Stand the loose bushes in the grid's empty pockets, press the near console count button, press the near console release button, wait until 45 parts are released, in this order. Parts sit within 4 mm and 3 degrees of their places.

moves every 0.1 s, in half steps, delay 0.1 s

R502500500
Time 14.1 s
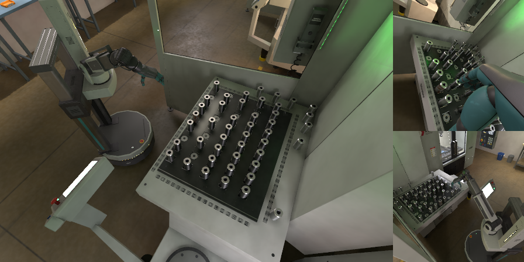C556 R442703478500600500598500522093t515490622i521603619m504605623r487605619l472601598e399665482

hold
Ri501500500r500493502l500498501
R503500503i502500500m501500500r500464501l501481507
Rm502500500r501442485l504457503
Rm502500500r503439464l509440482
Ri501500500r504461461l509451468
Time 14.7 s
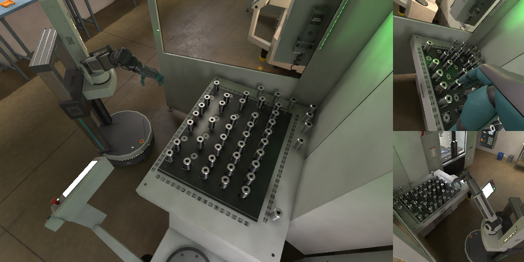C556 R442703478500600500598500522093t515490622i523603619m505605623r487571621l473582605e399665483

Rr503483472l507474470
Rl503492483
Rr500499495
B502499500
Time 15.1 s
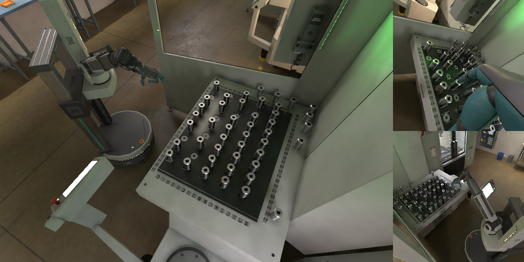C556 R442703478500600500598500522093t515490622i524603619m506605623r491532581l481533573e399665483

Rr500500498l501500499 B507498500
B514496500
R506502501 B521494500
B528491500
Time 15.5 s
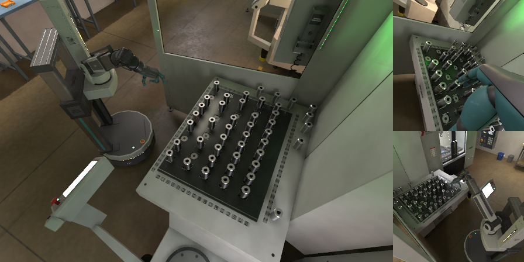C556 R445702478500600500598500522093t515490622i524603619m506605623r491532579l482532571e403665482

B535489500
B542487500
B547486500
B552485500
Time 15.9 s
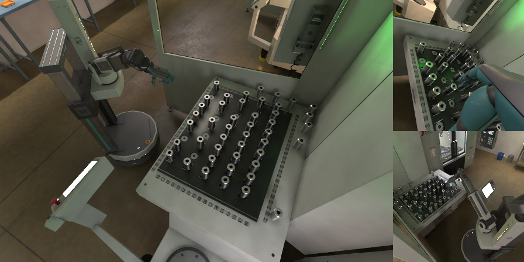C556 R460703476500600500598500522093t515490622i524603619m506605623r491532579l482532571e418665481

B556483501
B561481501
B564480500
B568479500
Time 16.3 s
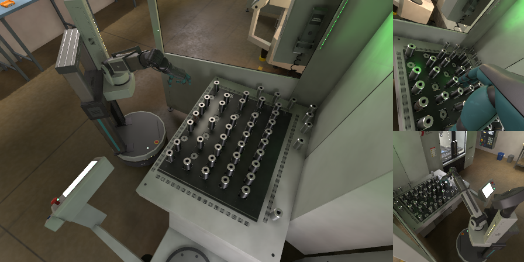C556 R485703475500600500598500522093t515490622i524603619m506605623r491532579l482532571e442665479

B569479500
B570479500
B571479500
B569479500
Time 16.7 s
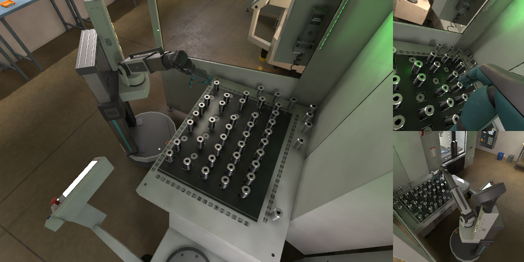C556 R515703472500600500598500522093t515490622i524603619m506605623r491532579l482532571e473665476

B568479501
B567480501
B565480500
B561481500
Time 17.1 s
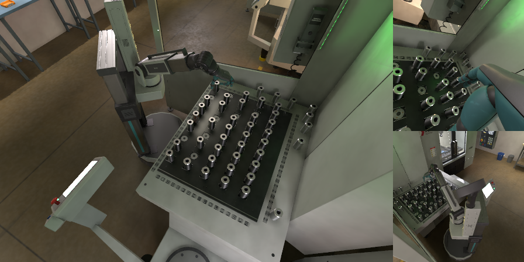C556 R546703470500600500598500522093t515490622i524603619m506605623r491532579l482532571e503665474

B557483500
B552485500
B547486500
B541487500
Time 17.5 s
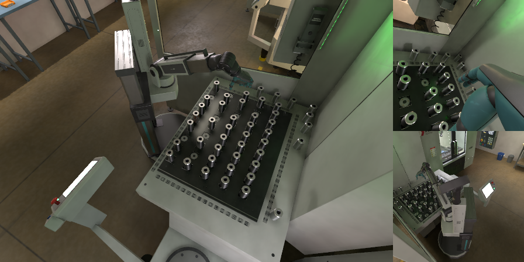C556 R572703468500600500598500522093t515490622i524603619m506605623r491532579l482532571e529665472

B535489500
B528492500
B521494500
B514496500
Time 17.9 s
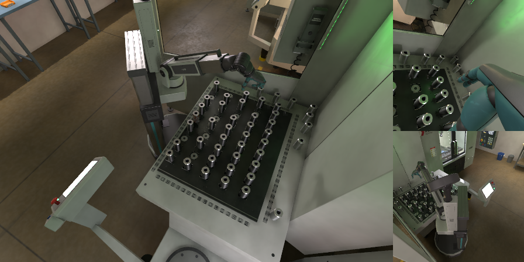C556 R588703466500600500598500522093t515490622i524603619m506605623r491532579l482532571e545665471

B507498500
hold
hold
hold
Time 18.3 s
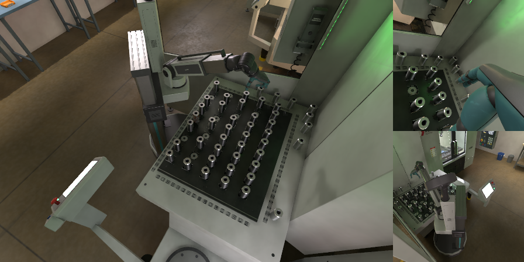C556 R592703466500600500598500522093t515490622i524603619m506605623r491532579l482532571e549665471

hold
R529510488500506498500
R557522474501514494500
R576536464500520492500
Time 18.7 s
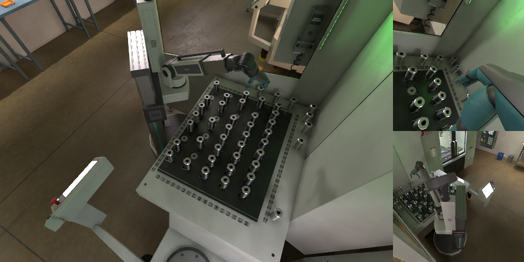C556 R593703465501600501598499520093t515490622i524603619m506605623r491532579l482532571e550666470

R583546460500522490500
R586552458500522490500
R588558459498522489500
R585562460498522489500
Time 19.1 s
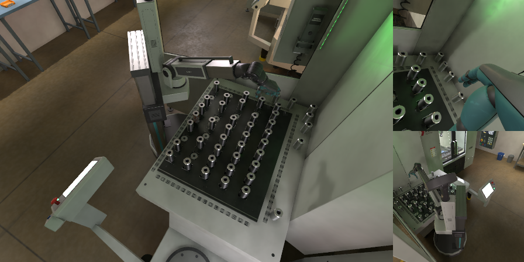C556 R610712457507600502600493506093t515490622i524603619m506605623r491532579l482532571e562674466

R583562462498522489500
R581564461496522489500
R580566463496522489500
R580568463496522489500
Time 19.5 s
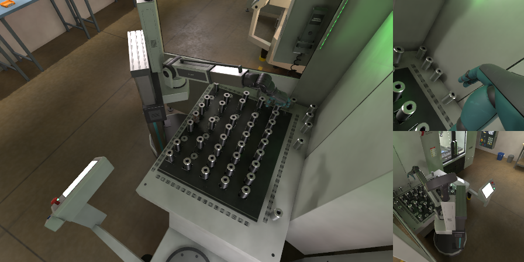C556 R628726449513599500599487490093t515490622i524603619m506605623r491532579l482532571e574687462

R580568463496520489500
R578570465496520491500
R576572464496520491500
R576572466496520491500
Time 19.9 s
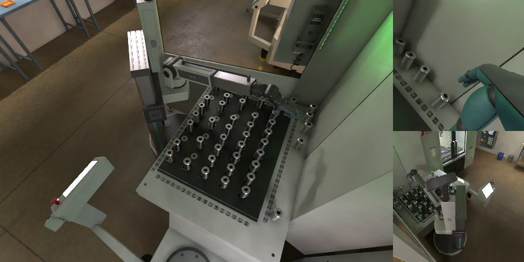C556 R644740441519598496595480476093t515490622i524603619m506605623r491532579l482532571e587701460

R576572464494520490500
R576572466494520490500
R573572468494520490500
R569570469496518491500
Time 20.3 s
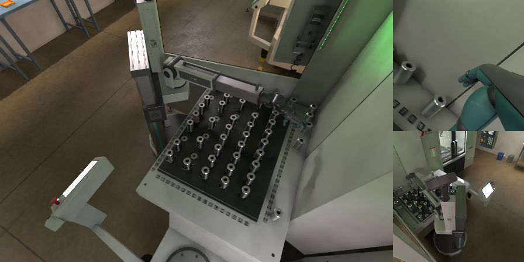C556 R660755433524597491589474463093t515490622i524603619m506605623r491532579l482532571e601716458

R562562471496516493500
R553552477495514495500
R539540484495510495500
R520520492497506497500
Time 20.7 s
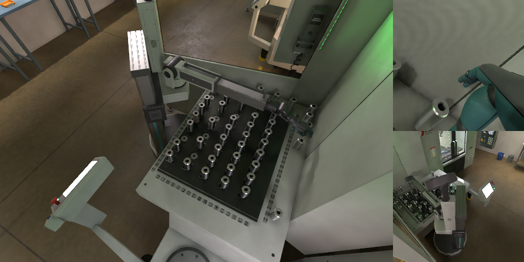C556 R674769427527595485583469454093t515490622i524603619m506605623r491532579l482532571e613730456

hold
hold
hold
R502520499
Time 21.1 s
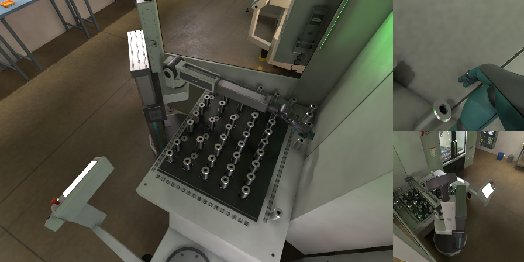C556 R676771426528595484582468452093t515490622i524603619m506605623r491532579l482532571e616733456

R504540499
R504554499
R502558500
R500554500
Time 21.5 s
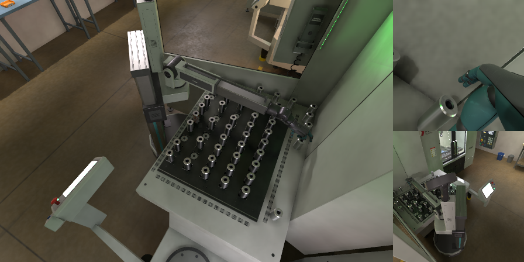C556 R677779426528595483582468452093t515490622i524603619m506605623r491532579l482532571e616739456

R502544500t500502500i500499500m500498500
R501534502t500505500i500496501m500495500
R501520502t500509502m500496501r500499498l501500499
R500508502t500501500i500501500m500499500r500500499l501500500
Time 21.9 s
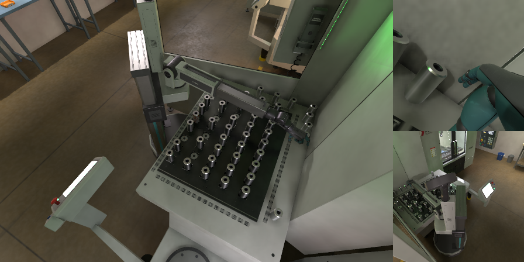C556 R677789425528595483582468452093t515492622i524602619m506603623r491532579l482532571e617748456

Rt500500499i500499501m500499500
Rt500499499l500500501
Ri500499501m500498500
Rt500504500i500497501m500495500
